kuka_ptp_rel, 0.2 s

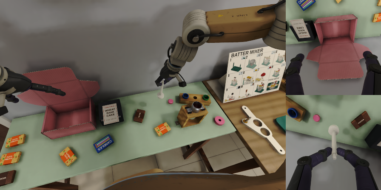R joints 97 31 -108 95 -63 -10 50, 482 -224 220, 29 7 -95, -23 97 0, 6, tips 0 -9 145, 0 13 146. L joints 118 38 -110 116 -72 -1 73, 437 250 332, 34 -3 -94, 7 100 0, 126, tips 0 75 146, 0 -74 147. Torso joints 651. Base. Camera 89 -19 692, 59 -16 -80, -26 -97 0

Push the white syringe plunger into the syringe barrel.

R: PTP_REL {A1 4.37, A2 7.85, A3 1.40, A4 10.03, A5 -3.90, A6 1.26, A7 0.51}
R: GRIP(0.0)
L: PTP_REL {A1 -0.01, A2 -0.02, A3 -0.01, A4 -0.05, A5 0.01, A6 0.01, A7 -0.03}
